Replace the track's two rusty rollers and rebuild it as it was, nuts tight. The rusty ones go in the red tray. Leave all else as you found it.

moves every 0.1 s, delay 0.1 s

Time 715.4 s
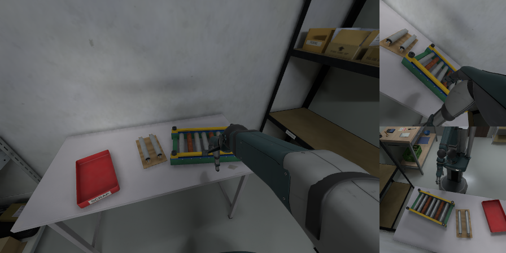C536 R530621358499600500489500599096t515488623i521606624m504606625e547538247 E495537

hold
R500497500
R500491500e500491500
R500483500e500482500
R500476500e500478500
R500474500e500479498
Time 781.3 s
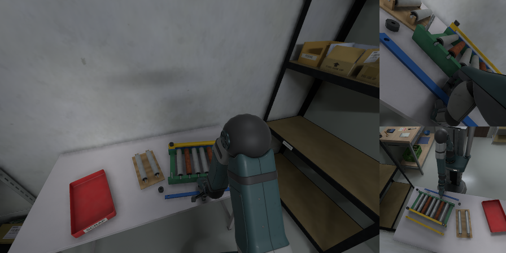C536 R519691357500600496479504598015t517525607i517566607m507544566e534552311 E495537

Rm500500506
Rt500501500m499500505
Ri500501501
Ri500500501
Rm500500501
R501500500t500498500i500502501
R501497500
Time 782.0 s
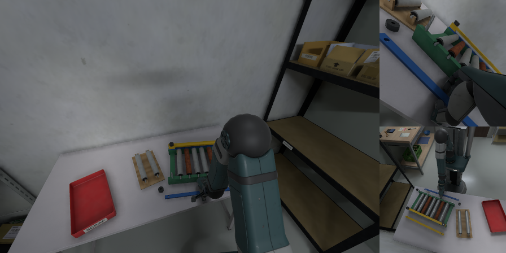C536 R519691357500600496479504598016t517526607i517570607m506544574e534552311 E495537

R500492500
R500484500i500499500
R500477500
R500473500i500498500
R500474500
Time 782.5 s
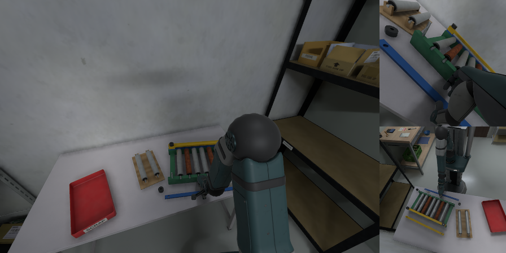C536 R519685357500600496479504598019t517524607i517571608m506544574e535548305 E495537

R500480500
R500488500
R500494500
hold
R500500500
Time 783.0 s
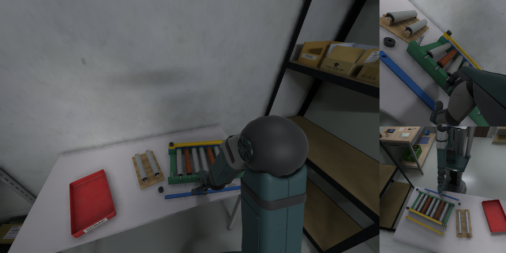C536 R519676357500600496479504598018t517523607i517570608m506544574e537543295 E495537

hold
B500500499
B500500496
B500500491
B500500484
B500500478
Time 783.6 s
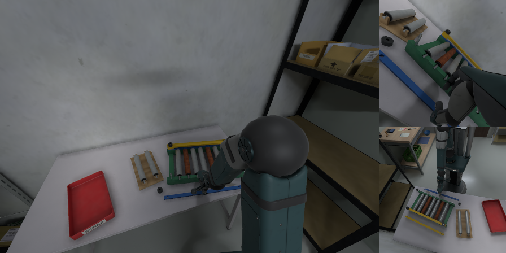C536 R519676357500600495479504598018t517523607i517570608m506544574e537543295 E495537

B500500472
B500500465
R501500500 B500500459
B500500454
B500500449
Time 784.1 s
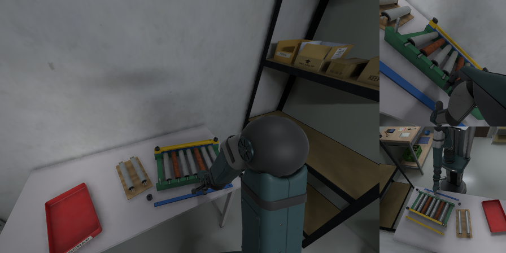C536 R519676357500600495480504598018t517523607i517570608m506544574e537543295 E495537

B500500443
B500500438
B500500434
B500500430
B500500426
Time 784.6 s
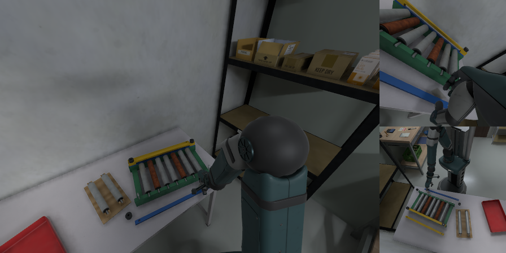C536 R519676357500600495480504598018t517523607i517570608m506544574e536543295 E495537

R501500500 B500500423
B500500420
B500500417
B500500415
B500500414
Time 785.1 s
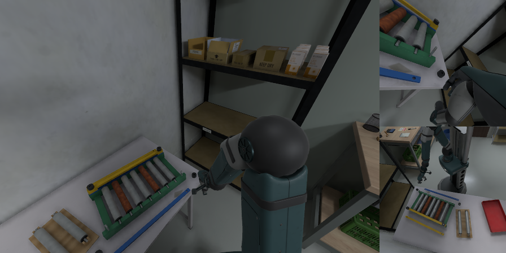C536 R520676357500600495480504598018t517523607i517570608m506544574e536543295 E495537

B500500413
B500500412
B500500412
B501500412
B501500413
